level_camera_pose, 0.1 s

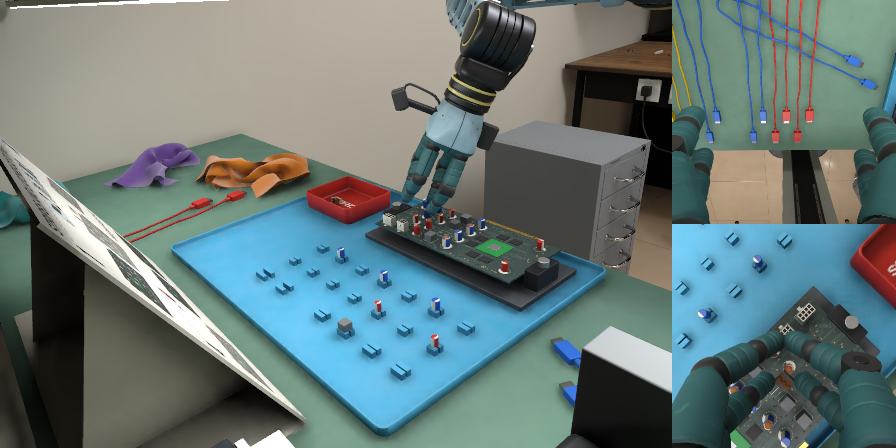R 91 292 674, -42 91 6, 13 0 99, 0, tips 19 -7 131, 19 8 131, -19 16 131, -19 -15 131. L 303 114 264, 0 100 0, -59 0 81, 112, tips 19 66 131, 19 -66 131, -19 -66 131, -19 66 131. Base. Camera 381, -4 43 90, 100 9 0
R523573419458591506513500599000t500500500i500500500m500500500r500500500 L576529316500600500441500581112t500500500i500500500m500500500r500500500 B500500500

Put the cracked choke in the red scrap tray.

R513573431458591506513500599000t500501499i500500499m500497499r500503499
